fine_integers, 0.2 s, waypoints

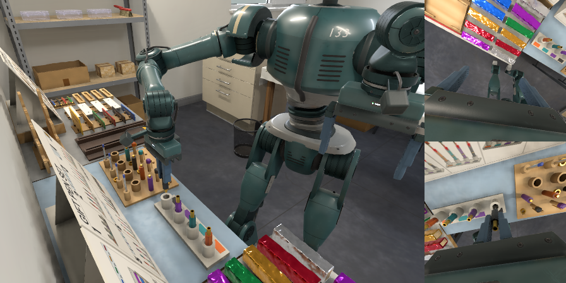R 441 -221 903, 0 0 -100, -26 -97 0, 15. L 371 200 1101, 0 0 -100, 0 -100 0, 110. Base. Camera 837 224 1355, -70 -51 -51, -60 80 2
44071,-22088,90250,31129,-4122,11,1503,37137,20023,110119,31416,24,6,11000,0,0,0

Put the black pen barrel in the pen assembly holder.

44071,-22088,88850,31126,-4119,10,3,37141,20026,110120,31416,25,7,11000,-1,1,2
